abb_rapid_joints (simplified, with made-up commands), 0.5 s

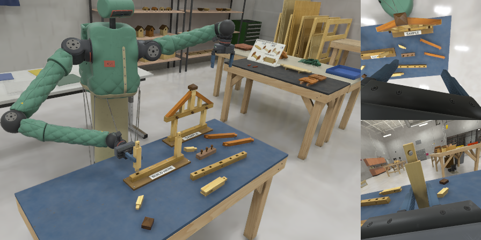R joints 51 41 -85 114 -41 -53 -80, 775 -35 877, 94 35 -1, 35 -94 0, 27. L joints 8 105 10 121 112 -97 33, 530 531 1252, 0 0 -100, 0 100 0, 110. Torso joints 692. Base. Camera 1867 -348 1651, -81 39 -44, 40 91 8
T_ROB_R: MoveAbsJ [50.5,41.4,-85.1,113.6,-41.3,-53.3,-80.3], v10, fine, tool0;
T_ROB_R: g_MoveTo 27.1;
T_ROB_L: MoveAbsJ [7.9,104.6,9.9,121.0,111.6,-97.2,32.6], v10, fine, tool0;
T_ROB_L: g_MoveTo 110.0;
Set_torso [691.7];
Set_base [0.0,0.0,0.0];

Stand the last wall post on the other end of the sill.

T_ROB_R: MoveAbsJ [49.7,40.7,-84.9,112.8,-42.6,-54.4,-79.6], v20, fine, tool0;
T_ROB_R: g_MoveTo 0.0;
